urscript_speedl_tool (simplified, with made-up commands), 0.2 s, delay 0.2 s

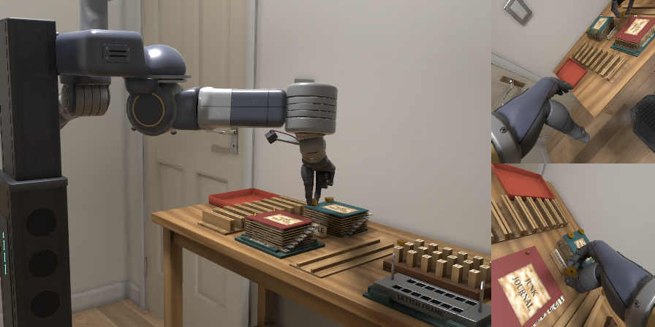R 179 335 1373, 1 100 0, 36 -1 93, 18, tips 15 29 124, 24 61 125, 6 64 125, -10 42 56, -22 42 51. L -266 184 1586, -10 99 -7, -92 -12 -37, 96, tips 15 12 123, 21 -106 124, 4 -106 125, -13 -107 122, -28 -104 102. Base. Camera 443, 0 18 98, 100 -2 0

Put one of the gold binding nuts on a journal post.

right: speedl(in_tool([0.229, -0.030, 0.001, -0.02, 0.01, -1.03]), a=5)
right: rq_move(246)
right: set_thumb([0.000, 0.000, 0.000])
right: set_index([0.000, 0.000, 0.000])
right: set_middle([0.000, 0.000, 0.000])
right: set_ring([0.000, 0.000, 0.000])
right: set_little([0.000, 0.000, 0.000])
left: speedl(in_tool([0.000, 0.000, 0.000, 0.00, 0.00, 0.00]), a=5)
left: rq_move(0)
left: set_thumb([0.000, 0.000, 0.000])
left: set_index([0.000, 0.000, 0.000])
left: set_middle([0.000, 0.000, 0.000])
left: set_ring([0.000, 0.000, 0.000])
left: set_little([0.000, 0.000, 0.000])
set_base([0.000, 0.000, 0.00])
